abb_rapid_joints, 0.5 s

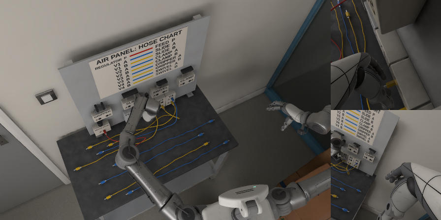R joints 63 96 -11 107 -71 81 -152, 456 -298 396, 16 24 -96, 94 27 22, 104, tips 9 -10 133, 25 112 135, 6 113 135, -11 113 131. L joints 91 59 -91 67 -83 71 -34, 771 272 70, 48 -48 -73, 24 -73 64, 13, tips 16 -30 122, 18 -72 124, 7 -47 80, -11 -44 71. Torso joints 528. Base. Camera -90 383 1598, 49 -11 -87, -17 -98 2
T_ROB_R: MoveAbsJ [63.1,96.3,-10.8,107.5,-70.9,81.2,-152.1], vmax, fine, tool0;
T_ROB_R: g_MoveTo 103.7;
T_ROB_R: Set_thumb [8.8,-10.0,133.1];
T_ROB_R: Set_index [24.8,112.3,134.9];
T_ROB_R: Set_middle [6.5,112.7,135.3];
T_ROB_R: Set_ring [-11.4,113.1,131.3];
T_ROB_L: MoveAbsJ [91.0,59.0,-90.7,67.5,-82.8,71.5,-33.8], vmax, fine, tool0;
T_ROB_L: g_MoveTo 12.8;
T_ROB_L: Set_thumb [16.3,-30.2,122.4];
T_ROB_L: Set_index [17.7,-71.5,123.6];
T_ROB_L: Set_middle [6.8,-47.0,80.0];
T_ROB_L: Set_ring [-11.0,-43.5,70.9];
Set_torso [527.7];
Set_base [0.0,0.0,0.0];

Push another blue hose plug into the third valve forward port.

T_ROB_R: MoveAbsJ [63.1,96.2,-10.8,107.5,-70.9,81.2,-152.1], vmax, fine, tool0;
T_ROB_R: Set_index [24.9,112.2,134.9];
T_ROB_R: Set_middle [6.5,112.7,135.4];
T_ROB_R: Set_ring [-11.4,113.1,131.4];
T_ROB_L: MoveAbsJ [95.9,63.7,-90.2,81.9,-87.6,72.5,-36.0], vmax, fine, tool0;
T_ROB_L: g_MoveTo 12.9;
T_ROB_L: Set_thumb [16.9,-30.0,122.4];
T_ROB_L: Set_index [17.7,-71.6,123.5];
T_ROB_L: Set_middle [6.8,-47.2,80.2];
T_ROB_L: Set_ring [-11.0,-43.5,70.6];
